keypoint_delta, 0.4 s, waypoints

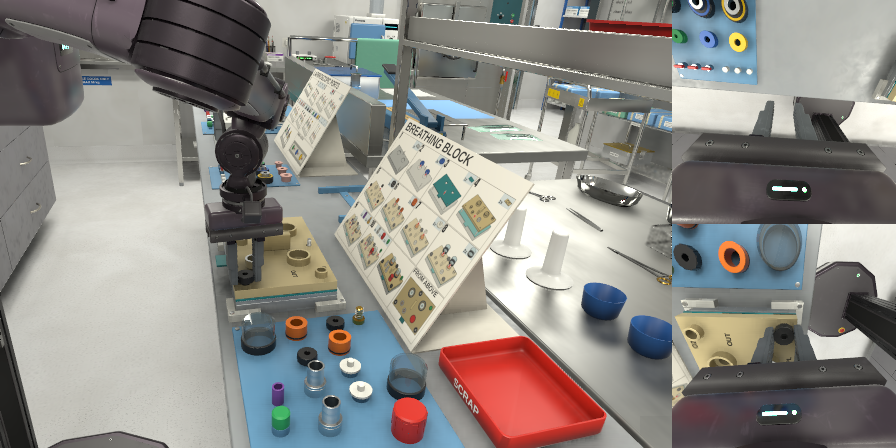R -124 402 695, 0 100 0, -93 0 -38, 27. L -271 300 1198, 0 100 0, 28 0 -96, 27. Base. Camera 1321, 2 40 92, 100 -6 0

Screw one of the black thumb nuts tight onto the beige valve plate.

R500500500473501473526501529 L499499500502501499502501499 B500500500
